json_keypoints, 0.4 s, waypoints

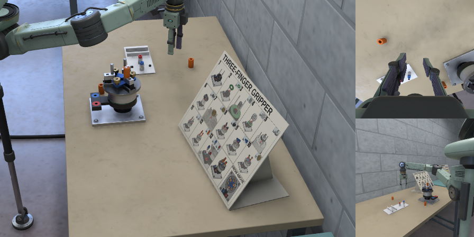R 790 151 148, -1 0 -100, -25 -97 1, 41. Base. Camera 923 -1683 1139, -5 81 -58, 100 8 3
{"arm": {"points": [791.2, 152.0, 268.1, 798.1, 181.0, 147.9, 782.7, 122.0, 148.2]}, "base": [0.0, 0.0, 0.000]}

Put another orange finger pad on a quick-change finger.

{"arm": {"points": [857.5, 269.8, 189.3, 865.4, 299.1, 69.3, 850.0, 240.1, 69.3]}, "base": [-0.1, 0.0, 0.000]}
